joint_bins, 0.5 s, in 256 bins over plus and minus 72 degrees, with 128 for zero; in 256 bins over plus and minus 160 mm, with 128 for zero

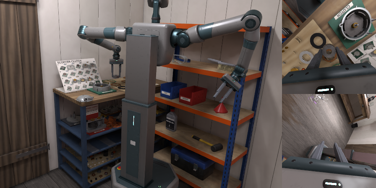R joints 10 112 -77 124 -71 62 -34, 16 -529 1028, -64 30 -71, -31 74 60, 42. L joints 84 109 -115 134 -112 67 -102, 242 531 985, 0 0 -100, -75 67 0, 58. Torso joints 875. Base. Camera -1505 -943 1470, 80 54 -28, 57 -82 4

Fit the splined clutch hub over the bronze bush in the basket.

128 128 128 128 128 128 128 85 118 159 120 129 122 113 101 96 128 128 128 128
